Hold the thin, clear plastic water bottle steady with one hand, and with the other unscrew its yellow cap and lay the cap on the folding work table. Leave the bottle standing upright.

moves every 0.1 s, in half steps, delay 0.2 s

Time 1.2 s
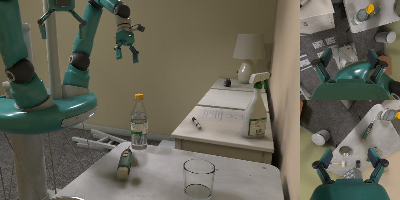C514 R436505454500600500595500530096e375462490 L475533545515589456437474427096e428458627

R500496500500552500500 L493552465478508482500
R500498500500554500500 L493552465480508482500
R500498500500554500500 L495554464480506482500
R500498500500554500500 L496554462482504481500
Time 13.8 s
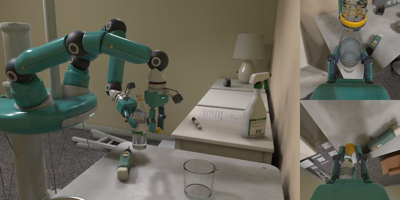C514 R507586475500600500428500431031e439513491 L491584496554540426419500441054e460496571

R500562500500520500500
R500550500500516500500
R500534500500512500500
R500520500
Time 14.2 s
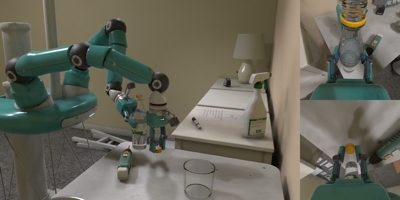C514 R507602474499600500417499444031e441522491 L491584496554540426419500441054e460496571

R500508500499502498500
hold
hold
R500500500502500501521 L500498500500500500540
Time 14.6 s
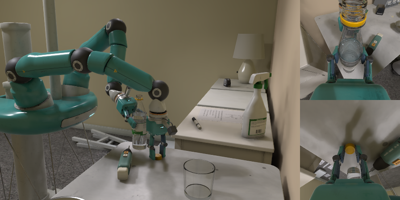C514 R507606474500600499415500448031e441523490 L491584496554540426419500441054e460496571

L500498500500500500540
R500500500500500500500 L500498500501500498540
L500498500501500498540
R498496501
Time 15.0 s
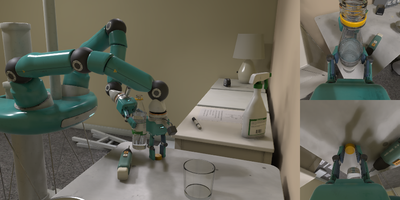C514 R507607474500600500415500448040e441524490 L491584496554540426419500441061e460496571

hold
hold
R500496500
R500494500 L498496501
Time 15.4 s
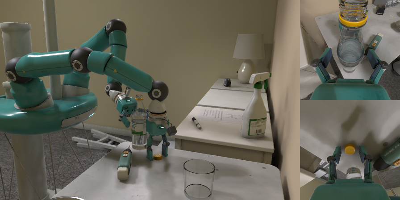C514 R507607474500600500415500448052e441524490 L491584496554540426419500441096e460496571

R500488500 L492492508
R499476502 L485486519
R499460502 L475478533
R498446501 L467470545
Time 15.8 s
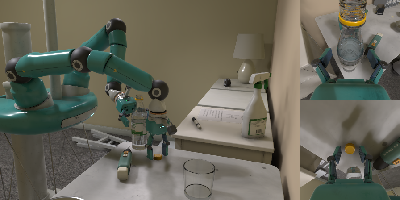C514 R507604474500600500415500448052e441522490 L490583497554540426419500441096e459494572

R498438501 L462464552
R498434501500500500540 L461462554
R499434502500500500540 L462460552
R499434502500500500540 L462458550
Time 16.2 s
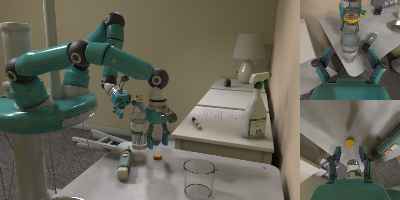C514 R507594474500600499415500448052e440517491 L483577507554540426419500441096e458488576

R499438502500500500537 L465458547
R498446499 L470460542
R498460499 L477470531
R500472500 L485480519
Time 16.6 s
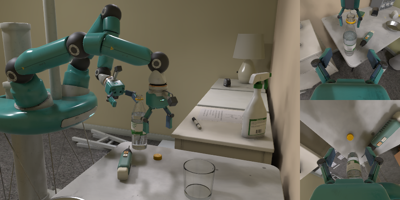C514 R507580475500600499415500448096e438510492 L475568518554540426419500441096e452477585

R499486502 L494488509
hold
R500498500
hold
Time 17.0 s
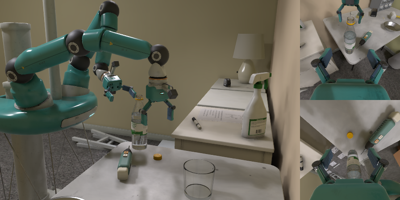C514 R507576475500600499415500448096e438509492 L473565521554540426419500441096e450474588

hold
L498498499
hold
hold
hold
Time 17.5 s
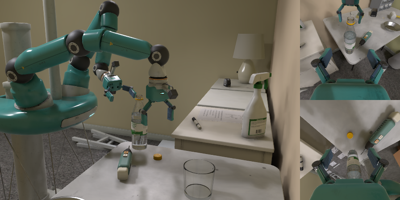C514 R507576475500600499415500448096e438509492 L473566521554540426419500441096e450474587

hold
hold
hold
hold
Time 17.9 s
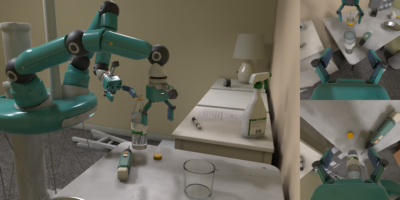C514 R507576475500600499415500448096e438509492 L473566521554540426419500441096e450474587

hold
hold
hold
hold
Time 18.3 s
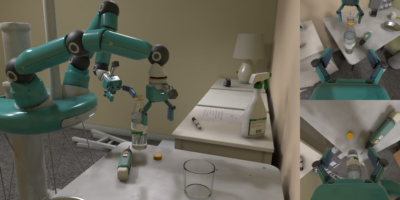C514 R507576475500600499415500448096e438509492 L473566521554540426419500441096e450474587

done
